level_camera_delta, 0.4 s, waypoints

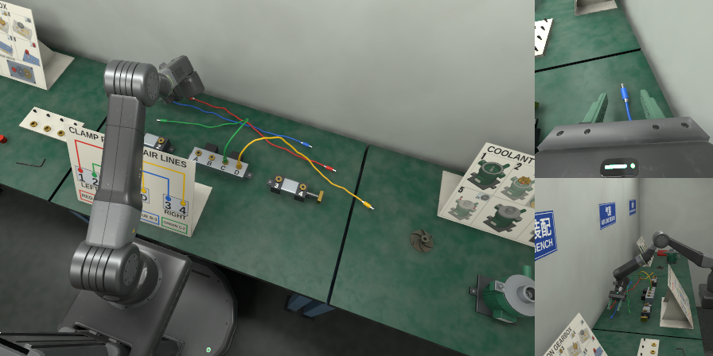R -389 1037 867, -69 62 38, 48 0 88, 57. Base. Camera 1088, 3 90 43, 100 -3 0

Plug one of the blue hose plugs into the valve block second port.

R478535511500502501475
